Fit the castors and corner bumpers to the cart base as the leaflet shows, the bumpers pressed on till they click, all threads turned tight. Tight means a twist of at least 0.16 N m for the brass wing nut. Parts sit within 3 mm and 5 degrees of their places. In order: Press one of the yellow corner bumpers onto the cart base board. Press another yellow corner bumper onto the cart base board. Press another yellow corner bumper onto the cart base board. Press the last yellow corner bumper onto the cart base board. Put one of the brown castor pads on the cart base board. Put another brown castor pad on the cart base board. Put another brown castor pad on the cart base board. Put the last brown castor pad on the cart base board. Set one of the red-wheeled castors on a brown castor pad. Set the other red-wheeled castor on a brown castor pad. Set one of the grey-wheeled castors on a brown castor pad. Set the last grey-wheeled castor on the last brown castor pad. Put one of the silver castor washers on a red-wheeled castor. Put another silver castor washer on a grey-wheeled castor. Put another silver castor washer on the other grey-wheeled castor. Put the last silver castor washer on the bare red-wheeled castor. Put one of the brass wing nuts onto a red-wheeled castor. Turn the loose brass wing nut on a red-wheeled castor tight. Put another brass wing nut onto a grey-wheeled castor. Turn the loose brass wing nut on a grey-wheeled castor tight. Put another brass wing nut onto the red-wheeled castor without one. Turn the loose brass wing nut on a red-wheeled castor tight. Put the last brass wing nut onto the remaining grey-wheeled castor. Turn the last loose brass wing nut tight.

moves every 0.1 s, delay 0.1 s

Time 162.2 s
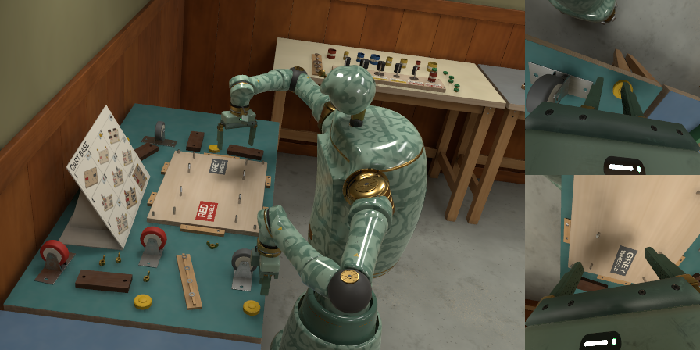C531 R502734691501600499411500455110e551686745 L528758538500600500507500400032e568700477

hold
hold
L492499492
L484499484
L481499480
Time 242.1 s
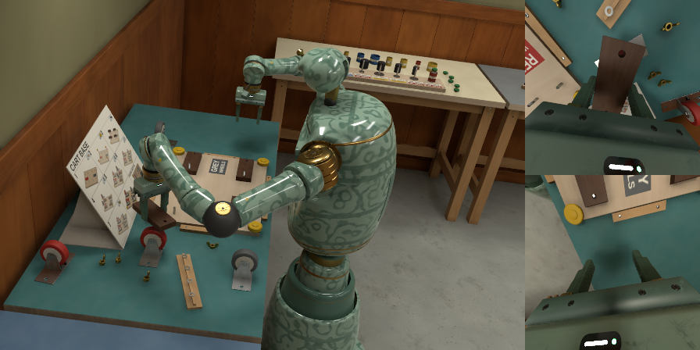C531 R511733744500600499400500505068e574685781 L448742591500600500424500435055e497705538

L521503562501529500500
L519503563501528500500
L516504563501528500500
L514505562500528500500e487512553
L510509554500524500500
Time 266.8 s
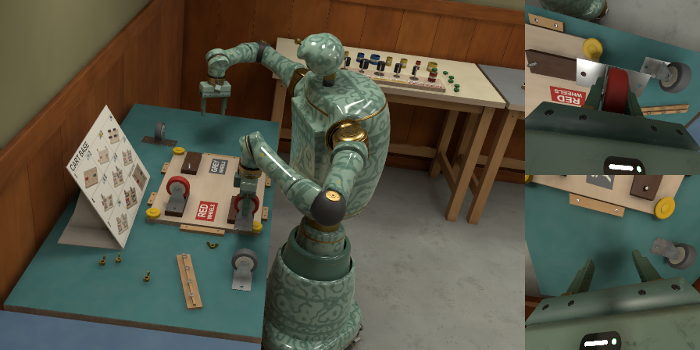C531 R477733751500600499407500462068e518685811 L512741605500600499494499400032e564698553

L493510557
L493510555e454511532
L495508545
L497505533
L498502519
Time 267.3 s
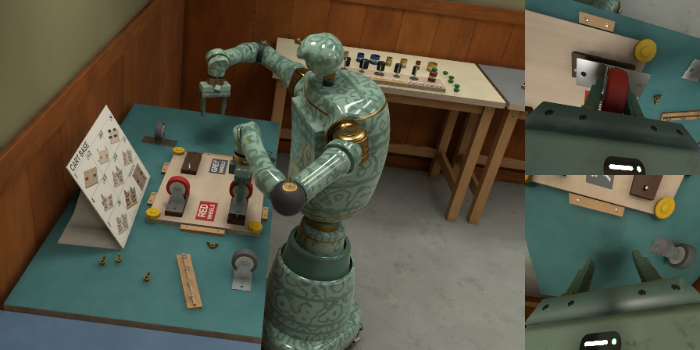C531 R477733751500600499407500462068e518685811 L508747632500600499494499400032e539703566

L499501511
hold
L500499501
L500499500
hold
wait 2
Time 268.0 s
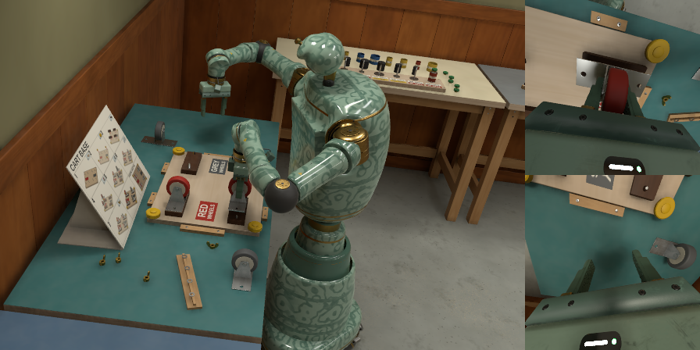C531 R477733751500600499407500462068e518685811 L507748636499600500494500400032e535704570

hold
L502500499500499500500
L502503499
L502509499
L501513500
L501514500
L501513500
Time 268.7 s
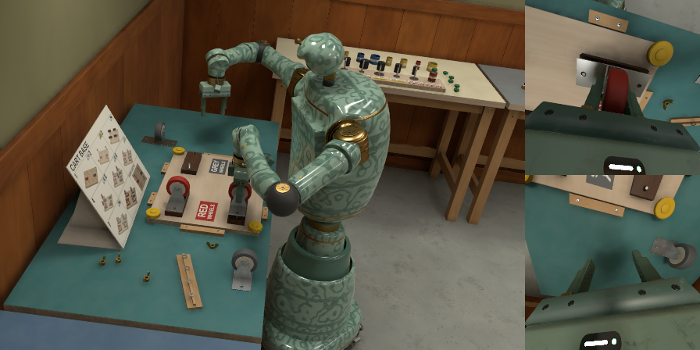C531 R477733751500600499407500462068e518685811 L508754636500600500495500400032e536708570

L501508500
hold
hold
L500500500500499500520
hold
hold
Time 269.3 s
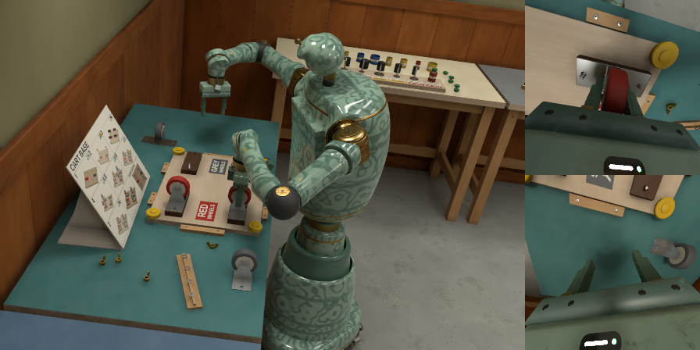C531 R477733751500600499407500462068e518685811 L508756636500600499495499400049e536709570

hold
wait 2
L501486500e498494499
L501472500
L500458500
L500453499
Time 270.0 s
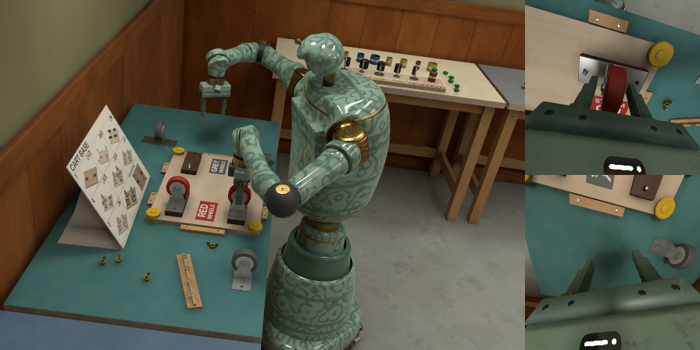C531 R477733751500600499407500462068e518685811 L508748636499600500496500400052e535702570

L501459494500501500500
L502471487500501500503
L502484473e519493483
L503494459500500499504e531503475
L504504447e543509470
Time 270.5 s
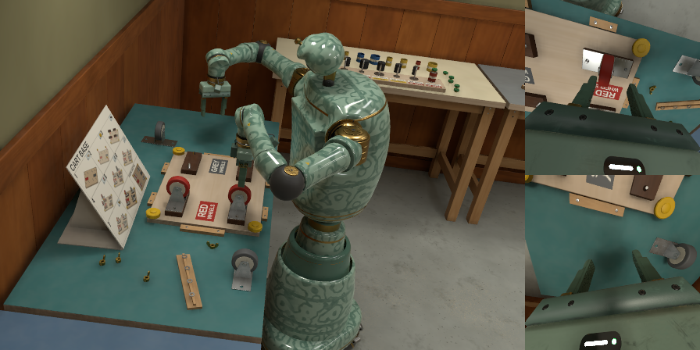C531 R477733751500600499407500462068e518685811 L509732628499600500495500400059e542693563

L504510441500500500504e550511471
L504512439e552510475
L505512440e550507480
L505513439499501500500
L504513439
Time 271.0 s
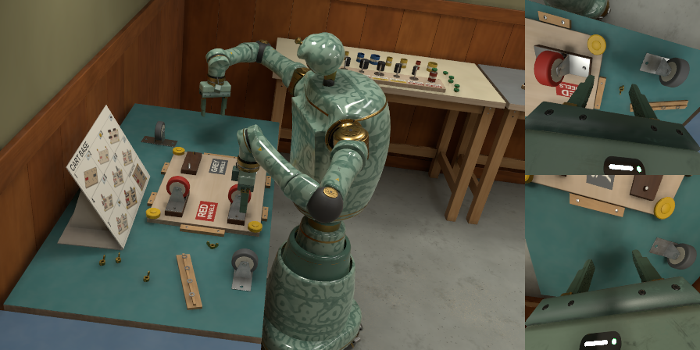C531 R477733751500600499407500462068e519685811 L512737597500600501495501400063e569697551

L504512440
L504511444499500500503
L503510453
L502507466
L501504479
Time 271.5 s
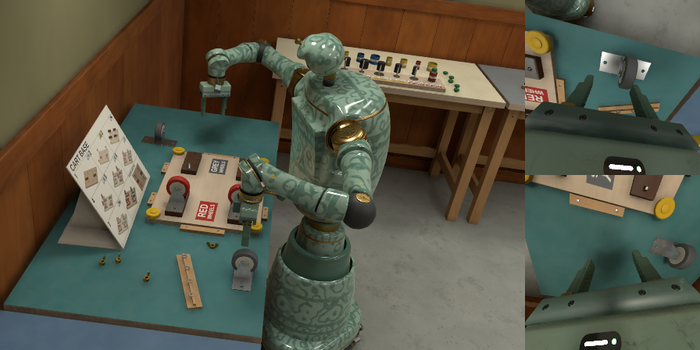C531 R477733751500600499407500462068e519685811 L515743569500600500494500400066e584695549

L501502488
L501501495
hold
hold
hold
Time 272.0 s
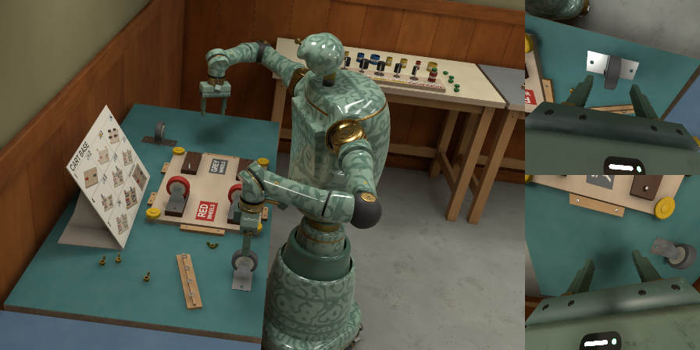C531 R477733751500600499407500462068e518685811 L515744564500600500494500400066e586695549

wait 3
L501510501
L501520501500499500500
L500526501
L500528501
L501529501
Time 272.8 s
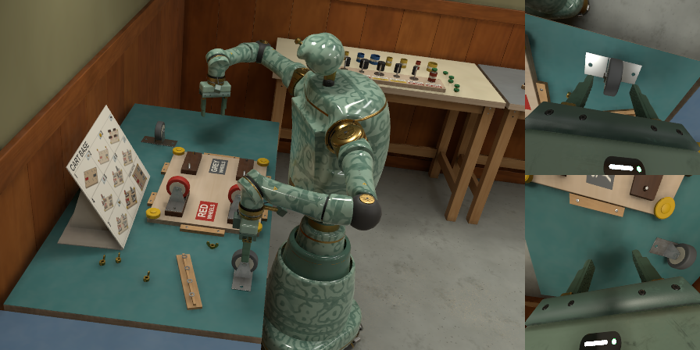C531 R477733751500600499407500462068e518685811 L515753564500600500495500400066e586698549

L501527500
L501521500
L500514500
L500507500
hold
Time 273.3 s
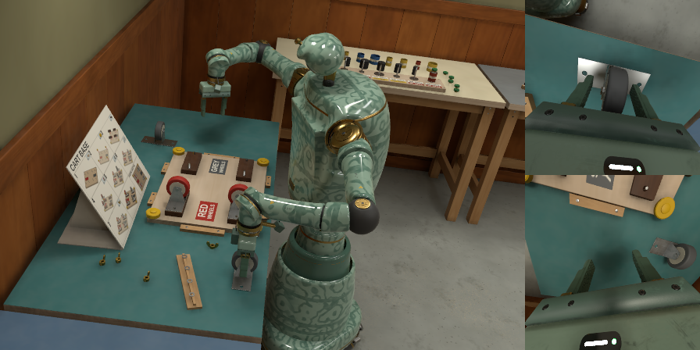C531 R477733751500600499407500462068e518685811 L515764564500600500495500400066e585700549

hold
hold
L501499500500500500460
L500499500500500500460
L500499500500500500460
L500500500500500500469
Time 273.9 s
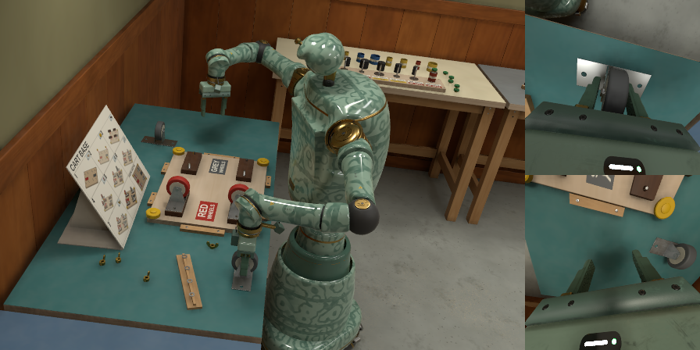C531 R477733751500600499407500462068e518685811 L515765564500600500495500400031e585700549

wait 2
L500492500
L500477501
L500460505
L501446511
L500442522
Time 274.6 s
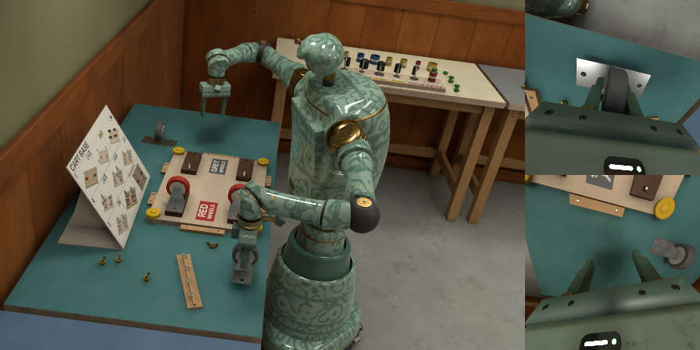C531 R477733751500600499407500462068e518685811 L515753566500600500495500400032e585697549

L500445535
L500456547
L500466556
L500476561
L500483565
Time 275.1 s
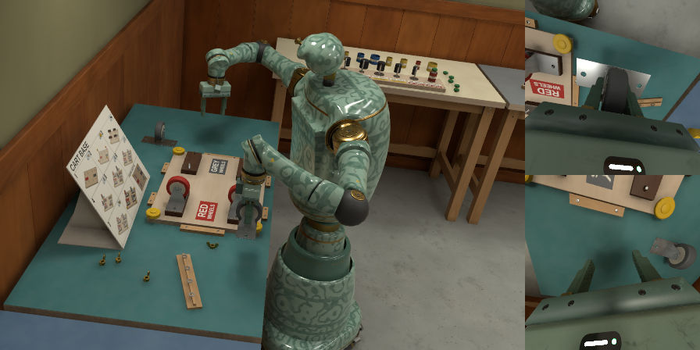C531 R477733751500600499407500462068e518685811 L514730588500600499495499400032e571693550

L501490566
L501495567
L501498567
L501501568e444495535
L502503568e446497540
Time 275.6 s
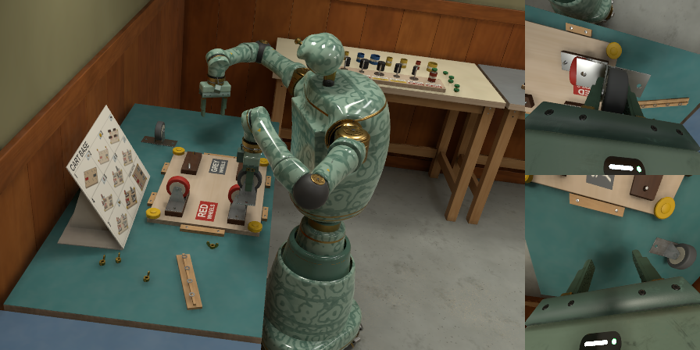C531 R477733751500600499407500462068e518685811 L513727622500600499495499400032e542689562

L502503567e449497547
L501503567e453497552
L501503568e457497558
L501503568e463497561
L501503567e471497561
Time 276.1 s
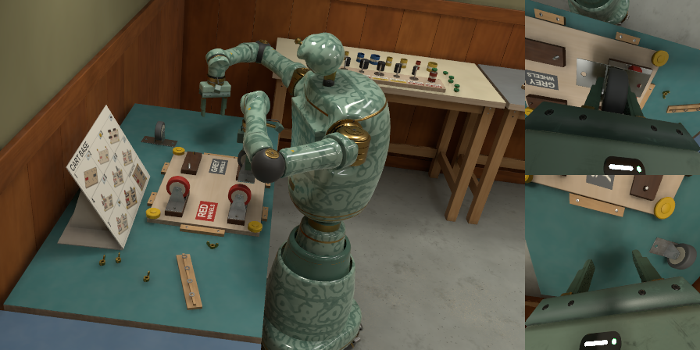C531 R477733751500600499407500462068e518685811 L512730657500600499495499400032e518687590

L502504567e477500564
L502505567e483503564
L502511564
L501518560
L502525548e499523545
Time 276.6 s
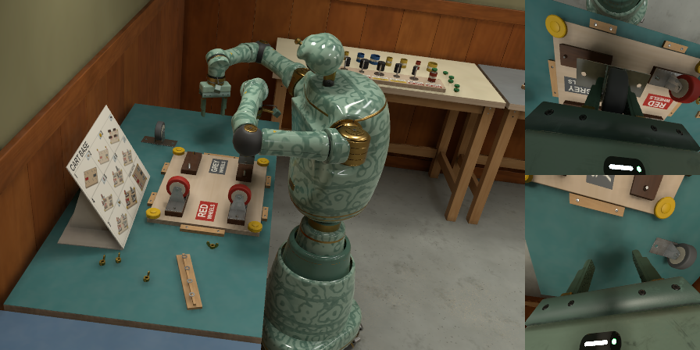C531 R477733751500600499407500462068e518685811 L511733688500600499495499400032e509688617

L502530532
L501527517
L501519508
L501510503501500500500
hold
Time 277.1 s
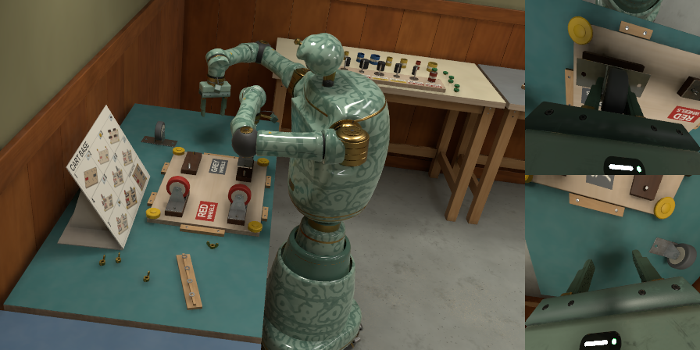C531 R477733751500600499407500462068e518685811 L511747703500600499495499400032e509699632

L501500500
hold
hold
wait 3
L501501499
L501503498
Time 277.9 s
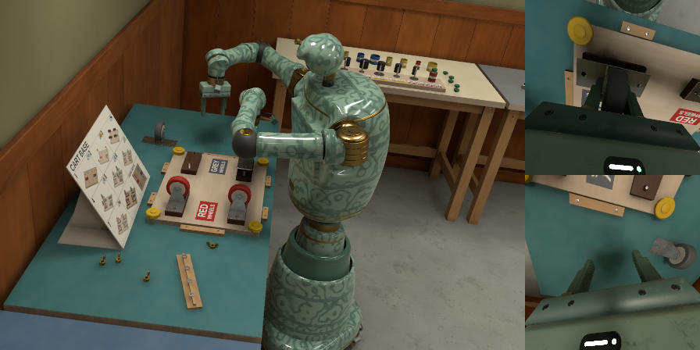C531 R477733751500600499407500462068e518685811 L511748704500600500495500400032e509699632

L501506499
L501508500
L501510500
L501512500
L500511500e503513499
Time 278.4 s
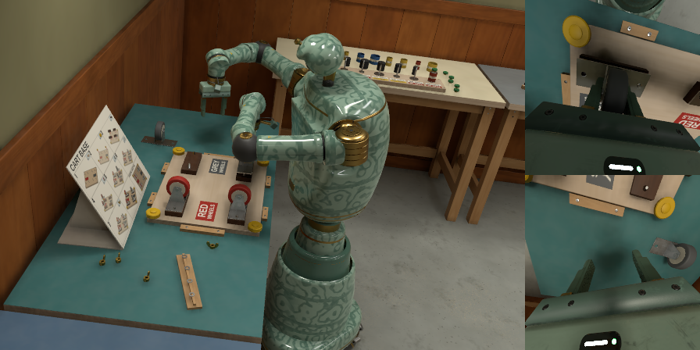C531 R477733751500600499407500462068e518685811 L511754703500600500495500400032e510703631

L500507500
L500503500
hold
L501499500
hold
L501500500501500500520
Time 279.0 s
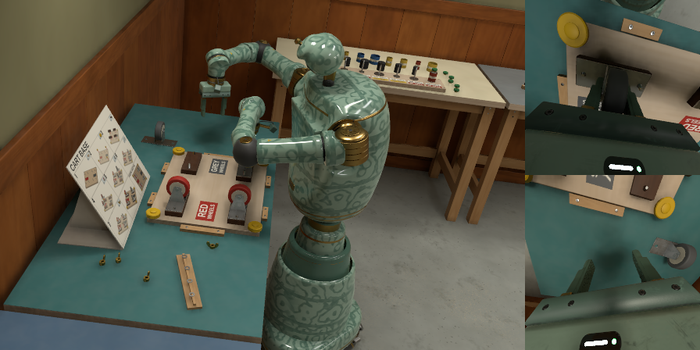C531 R477733751500600499407500462068e518685811 L511756703500600499495499400032e511706632

hold
hold
hold
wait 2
R488502501500503500500 L501486499
R474505501500507500500 L500472499
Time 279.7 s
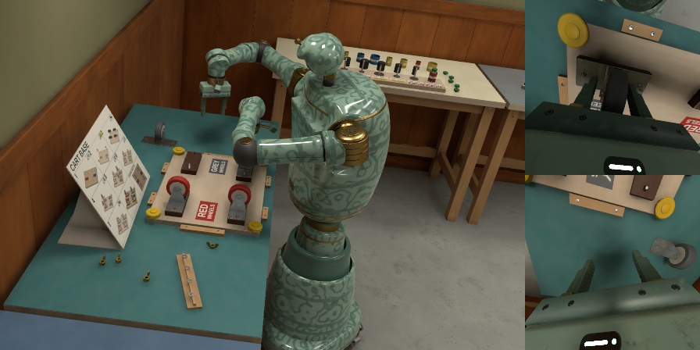C531 R477733751500600499407500463068e518685811 L512756703500600500495500400052e510705631

R458509502500512500500 L500460499
R447511503500515500497 L500454497e496464499
R443512503500516500500 L501458488e498469491
R441512503501516501500 L500468476e499476478
R442512503501516502500 L501480460e500484462
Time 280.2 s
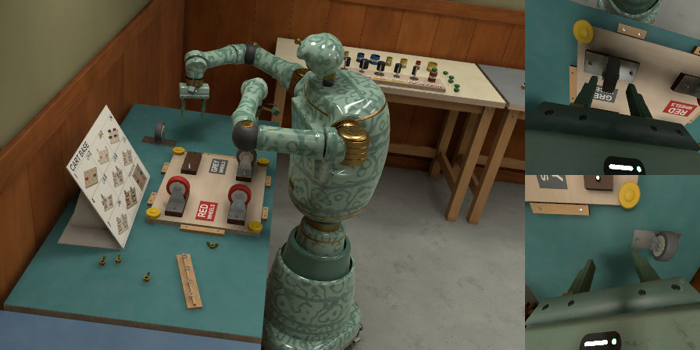C531 R455738752501600499401501483065e507685802 L512737701499600500495500400052e509691629

R445511503500516502500 L501490447e503492449
R455508502500513501500 L500496439e508499442
R467506501500509501500 L501500436e514502438
R480504501501506501500 L502502436e519507440
R488501501 L502502437e525507440
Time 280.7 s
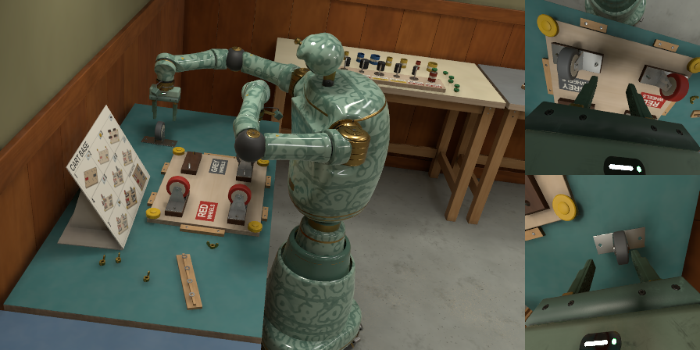C531 R429743752501600499400501508065e493687786 L512731674499600501495501400052e513687602

R494500501 L502503437e531507441
R498499501500501501500 L501503435e538507443
L501503435e544509445
R501499500 L502502436e548509451
L502503436498500500500e552508455
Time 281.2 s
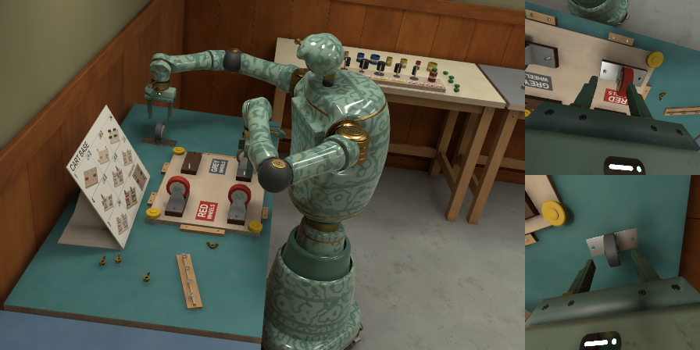C531 R426744752500600499401500511065e491688784 L514731641500600501495501400052e531691572

L501503436e554507462
L501503435e556506468
L502503436e555504474
L502503437
L501502440
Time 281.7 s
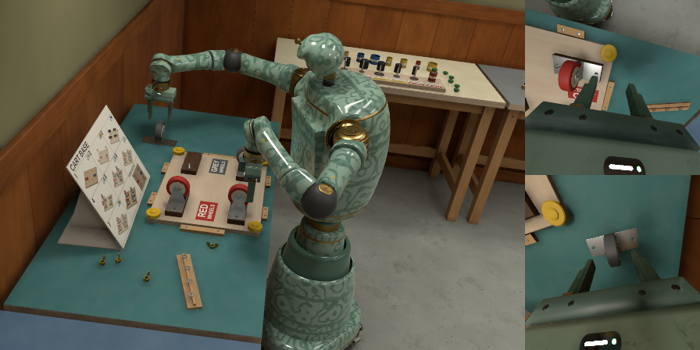C531 R426744752500600499401500511065e491688784 L516732608499600501494501400052e560695553

L501502450
L501502464
L501501481
R500500500 L501500493
hold
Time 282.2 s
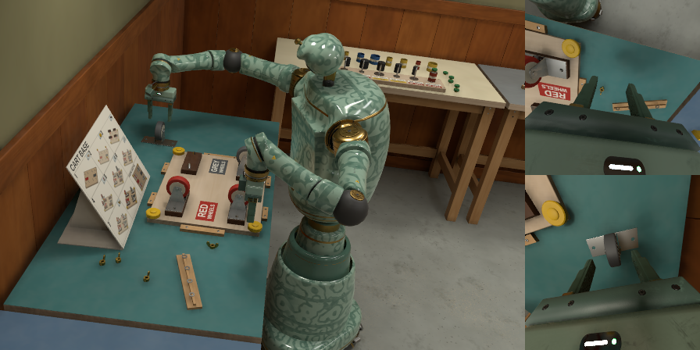C531 R426744752500600499401500511065e491688784 L517733586500600500495500400052e577694549

hold
R500509502
R500519503
R501526503
R501527501
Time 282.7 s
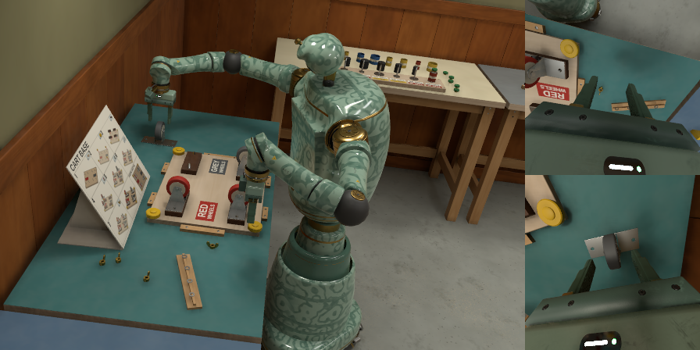C531 R425748753500600499401500511065e491690784 L517733586500600500495500400052e577694549

R501528500
R501526500
R501520500
R501514500
R500507500
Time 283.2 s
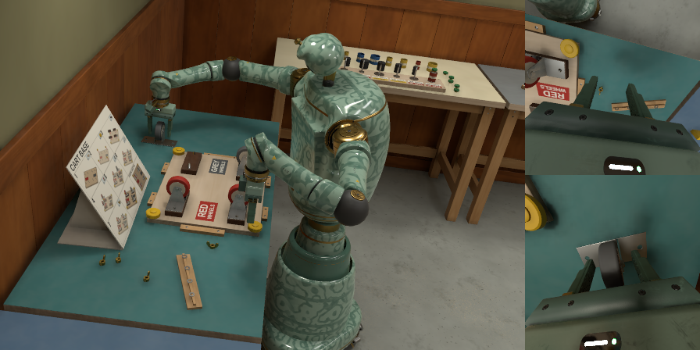C531 R426762753500600499401500511065e491697783 L517733586500600500495500400052e577694549

hold
hold
hold
R501499500500500500460
R501499500500500500460
R500499500500500500460
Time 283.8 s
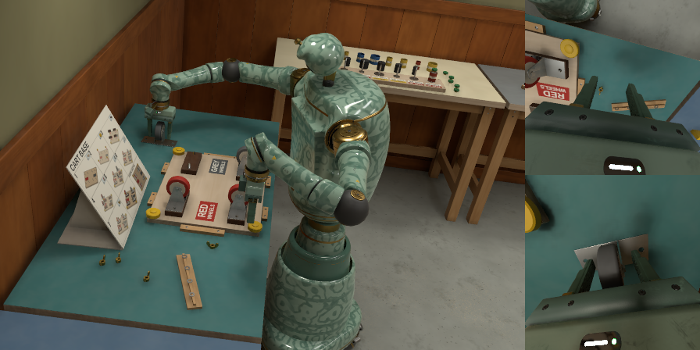C531 R426764753500600499401500511064e491698783 L517733586500600500495500400052e577694549

R500499500500500500467
hold
hold
R501492499500501500500
R503480497500503500500
R508470490500509500500
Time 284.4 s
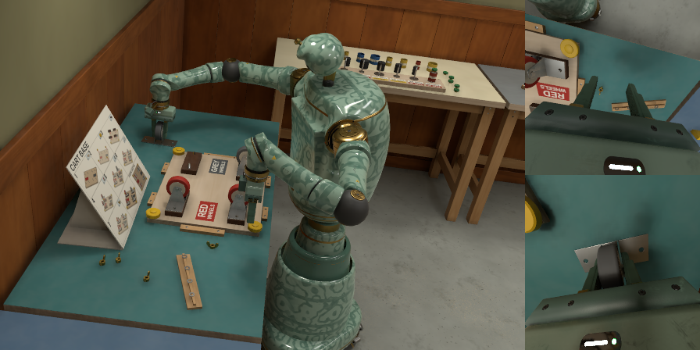C531 R426762753500600499401500512032e491696783 L517733586500600500495500400052e577694549

R515465479500519501500
R522470469500528500500
R527478462500534500500
R530485458499537500500
R531488457499537500500
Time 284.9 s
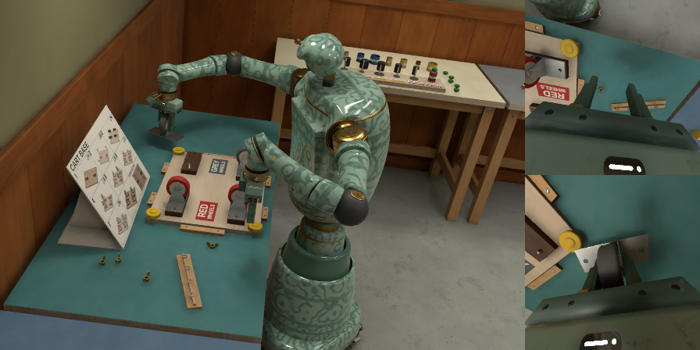C531 R436748739499600500416499554032e493692786 L517733586500600500495500400052e577694549

R531489457499538499500
R530490457499538499500
R530491457499538500500
R531492458499537500500
R527497463499533499500
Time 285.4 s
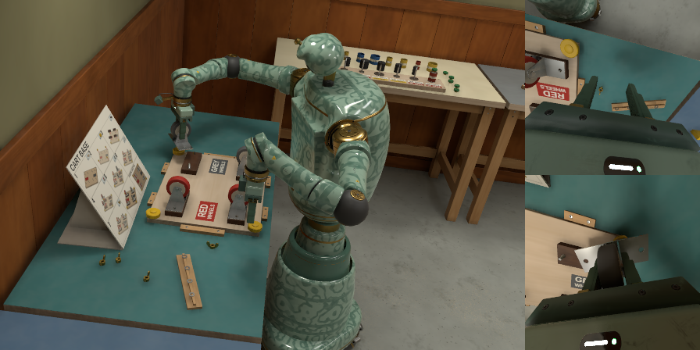C531 R451744719499600500464500593032e490694781 L517733586500600500495500400052e577694549

R522504470500527499500
R515508480500518499500 L500500500
R508509490500509500500
R503506497
hold
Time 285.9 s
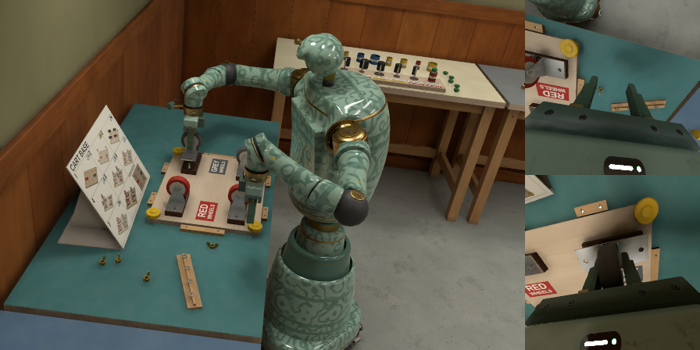C531 R462746706500600500505500600032e487699774 L517733585500600500495500400052e577694549

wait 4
R501499500
hold
hold
hold
R502500501500502500500
R504503502
R504506501
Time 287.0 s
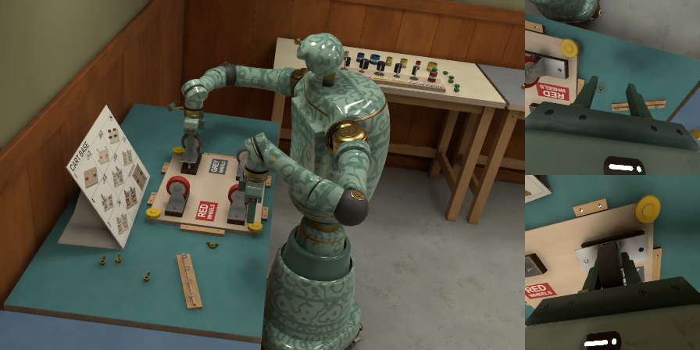C531 R462747706500600500506500600032e487699774 L517733585500600500495500400052e577694549

R502508500
R501511500
R501513500
R501511500
R501507500500501500500
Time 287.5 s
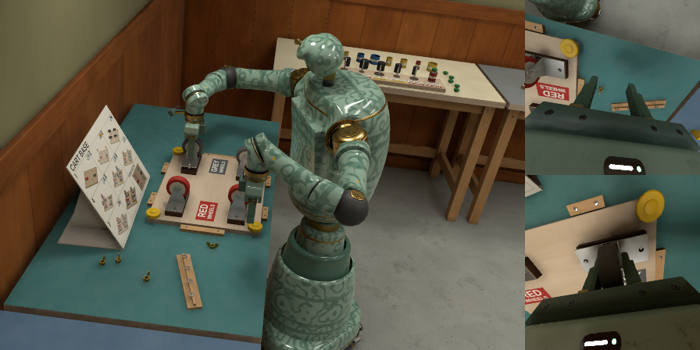C531 R463753706500600500506500600032e488703775 L517733585500600500495500400052e577694549

R501503500
hold
hold
R501501500499500500520
hold
hold
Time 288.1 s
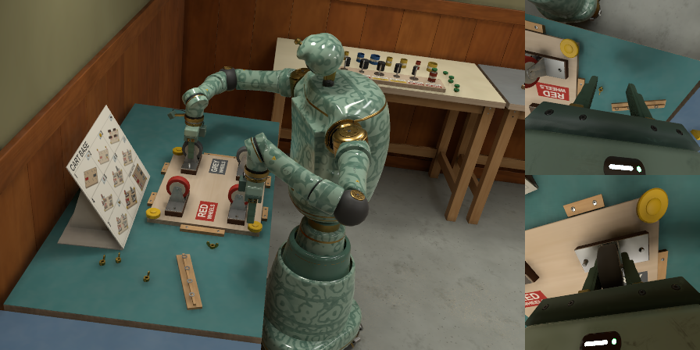C531 R463755706500600500507500600051e488704775 L517733585500600500495500400052e577694549

hold
hold
hold
R500487501
R500474501
R500461500
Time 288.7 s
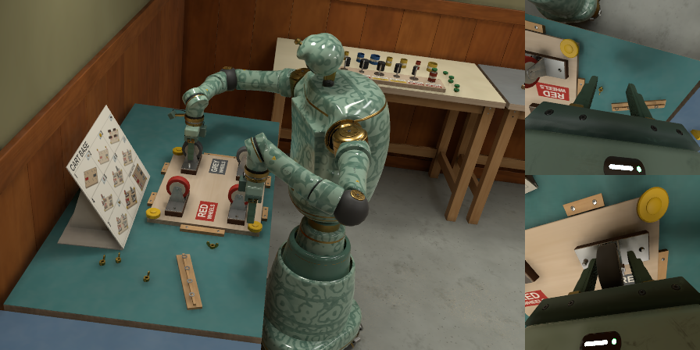C531 R463752707500600499507501600052e488701775 L517733586500600500495500400052e577694549

R502456502
R504460510
R507469519
R512480534
R517489546
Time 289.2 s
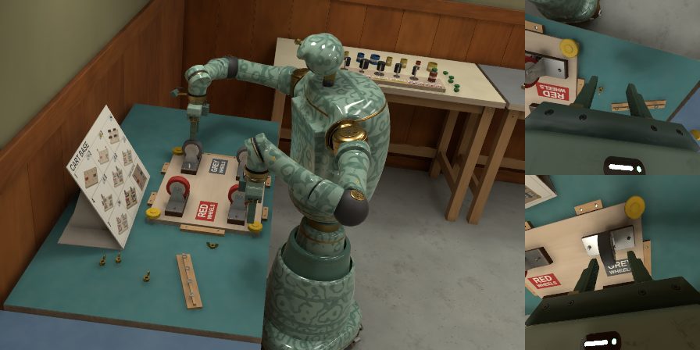C531 R465733712500600499507501600052e491691782 L517733585500600500495500400052e577694549

R519496553
R520501555
R521503556501500500500
R520503553
R516503543
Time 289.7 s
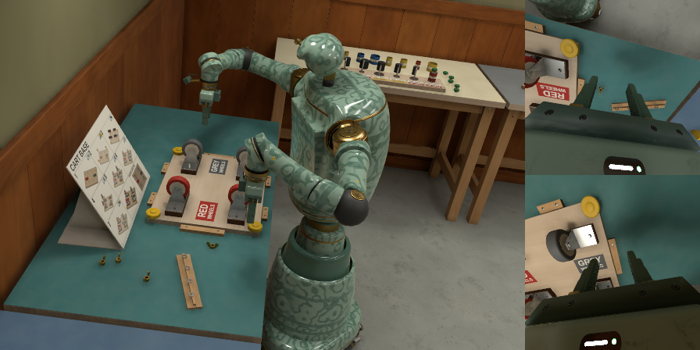C531 R473732738499600499507501600052e506690802 L517733586500600500495500400052e577694549

R512503531
R506502516
hold
hold
hold
